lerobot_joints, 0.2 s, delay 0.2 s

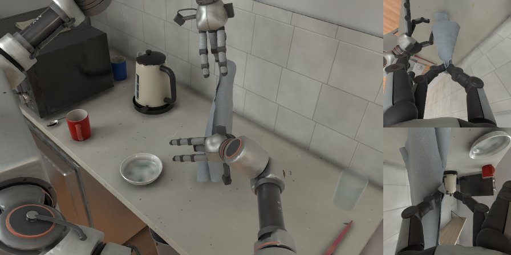R joints 69 44 -77 98 -67 39 45, 567 -25 206, 17 85 -50, -98 19 0, 25, tips 0 -22 144, 23 103 129, 0 21 146, -23 103 129. L joints 118 13 -94 58 -69 91 89, 629 18 439, 19 -17 -97, 74 67 3, 0, tips 0 8 145, 23 -78 145, 0 -8 147, -23 -77 145. Torso joints 753. Base. Camera 108 -647 857, 43 66 -61, 84 -54 1
{"right_j1.pos": 68.8, "right_j2.pos": 44.0, "right_j3.pos": -77.4, "right_j4.pos": 97.9, "right_j5.pos": -67.2, "right_j6.pos": 38.9, "right_j7.pos": 44.7, "right_grip.pos": 20, "right_thumb_x.pos": 0.0, "right_thumb_y.pos": -22.3, "right_thumb_z.pos": 144.3, "right_index_x.pos": 23.0, "right_index_y.pos": 102.7, "right_index_z.pos": 129.1, "right_middle_x.pos": 0.0, "right_middle_y.pos": 20.5, "right_middle_z.pos": 146.3, "right_ring_x.pos": -23.0, "right_ring_y.pos": 102.7, "right_ring_z.pos": 129.1, "left_j1.pos": 118.1, "left_j2.pos": 13.1, "left_j3.pos": -94.3, "left_j4.pos": 58.3, "left_j5.pos": -68.9, "left_j6.pos": 90.9, "left_j7.pos": 89.2, "left_grip.pos": 0, "left_thumb_x.pos": 0.0, "left_thumb_y.pos": 7.9, "left_thumb_z.pos": 145.0, "left_index_x.pos": 23.0, "left_index_y.pos": -77.9, "left_index_z.pos": 145.5, "left_middle_x.pos": 0.0, "left_middle_y.pos": -7.7, "left_middle_z.pos": 147.1, "left_ring_x.pos": -23.0, "left_ring_y.pos": -77.2, "left_ring_z.pos": 145.0, "t1.pos": 753.3, "forward.pos": 0.0, "left.pos": 0.0, "turn_left.pos": 0.0}

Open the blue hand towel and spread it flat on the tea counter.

{"right_j1.pos": 69.2, "right_j2.pos": 44.3, "right_j3.pos": -78.1, "right_j4.pos": 99.8, "right_j5.pos": -68.6, "right_j6.pos": 38.0, "right_j7.pos": 46.8, "right_grip.pos": 20, "right_thumb_x.pos": 0.0, "right_thumb_y.pos": -22.9, "right_thumb_z.pos": 144.4, "right_index_x.pos": 23.0, "right_index_y.pos": 103.1, "right_index_z.pos": 128.9, "right_middle_x.pos": 0.0, "right_middle_y.pos": 20.4, "right_middle_z.pos": 146.4, "right_ring_x.pos": -23.0, "right_ring_y.pos": 102.7, "right_ring_z.pos": 129.3, "left_j1.pos": 118.1, "left_j2.pos": 13.0, "left_j3.pos": -94.3, "left_j4.pos": 58.3, "left_j5.pos": -68.9, "left_j6.pos": 90.9, "left_j7.pos": 89.2, "left_grip.pos": 0, "left_thumb_x.pos": 0.0, "left_thumb_y.pos": -25.5, "left_thumb_z.pos": 122.1, "left_index_x.pos": 23.0, "left_index_y.pos": -77.8, "left_index_z.pos": 145.5, "left_middle_x.pos": 0.0, "left_middle_y.pos": 39.2, "left_middle_z.pos": 107.8, "left_ring_x.pos": -23.0, "left_ring_y.pos": -78.1, "left_ring_z.pos": 145.0, "t1.pos": 753.4, "forward.pos": 0.1, "left.pos": 0.0, "turn_left.pos": 0.0}
